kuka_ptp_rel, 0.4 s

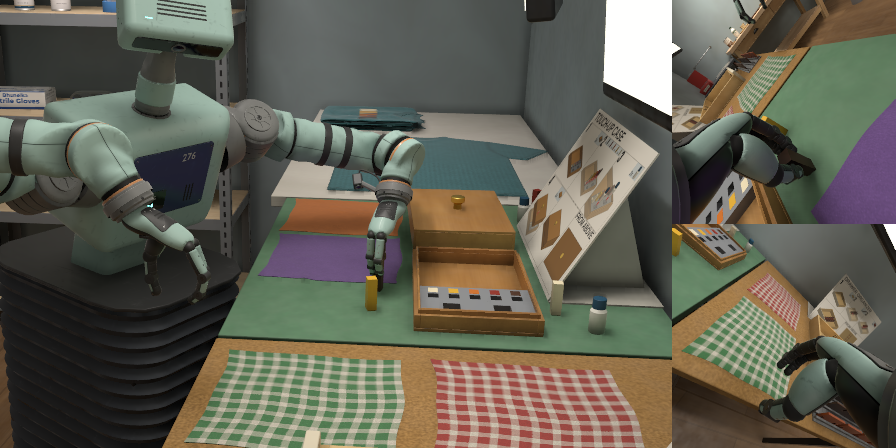R joints 39 112 -9 128 110 -61 49, 485 -300 142, 0 0 -100, 96 30 0, 44, tips 13 11 104, 20 67 105, 5 68 105. L joints 61 68 -33 120 111 -80 12, 497 156 45, 0 0 -100, -37 93 0, 13, tips 12 -24 105, 20 -50 106, 5 -51 106. Torso joints 107. Base. Camera 1243 -985 553, -56 77 -30, 80 60 1

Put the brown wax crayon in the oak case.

R: PTP_REL {A1 0.01, A2 0.17, A3 -0.10, A4 0.01, A5 0.03, A6 0.22, A7 -0.10}
R: GRIP(44.0)
L: PTP_REL {A1 1.09, A2 0.49, A3 0.08, A4 0.05, A5 1.18, A6 -0.55, A7 0.58}
L: GRIP(0.0)
L: SET_thumb({thumb_x 0.7, thumb_y -12.7, thumb_z -3.7})
L: SET_index({index_x -0.7, index_y 6.5, index_z -1.6})
L: SET_middle({middle_x 0.1, middle_y 0.6, middle_z -1.6})
